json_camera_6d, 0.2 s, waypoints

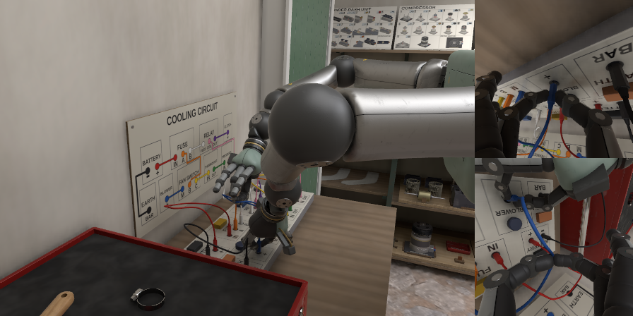R -8 112 959, -34 86 -39, -25 -48 -84, 0, tips 0 -9 129, 23 78 145, 0 6 131, -23 78 145. L 53 217 953, -17 65 74, -89 21 -40, 3, tips 0 9 143, 23 -77 145, 0 -12 146, -23 -86 142. Base. Camera 544, 1 -96 -29
{"right": {"position": [-0.008, 0.112, 0.959], "rotation": [0.909, 0.187, -0.372, -0.246, -0.480, -0.842], "gripper": 0.000, "thumb": [0.000, -0.009, 0.129], "index": [0.023, 0.078, 0.145], "middle": [0.000, 0.006, 0.131], "ring": [-0.023, 0.078, 0.145]}, "left": {"position": [0.053, 0.217, 0.953], "rotation": [0.412, 0.727, -0.549, -0.894, 0.207, -0.397], "gripper": 0.003, "thumb": [0.000, 0.009, 0.143], "index": [0.023, -0.077, 0.145], "middle": [0.000, -0.012, 0.146], "ring": [-0.023, -0.086, 0.142]}, "base": [0.000, 0.000, 0.000]}

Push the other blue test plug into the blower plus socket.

{"right": {"position": [-0.017, 0.126, 0.969], "rotation": [0.908, 0.208, -0.364, -0.261, -0.400, -0.879], "gripper": 0.000, "thumb": [0.000, -0.002, 0.124], "index": [0.023, 0.077, 0.145], "middle": [0.000, -0.006, 0.123], "ring": [-0.023, 0.078, 0.144]}, "left": {"position": [0.054, 0.231, 0.954], "rotation": [0.414, 0.727, -0.548, -0.894, 0.212, -0.395], "gripper": 0.000, "thumb": [0.000, -0.013, 0.131], "index": [0.023, -0.077, 0.145], "middle": [0.000, 0.023, 0.124], "ring": [-0.023, -0.089, 0.140]}, "base": [0.000, 0.000, 0.000]}
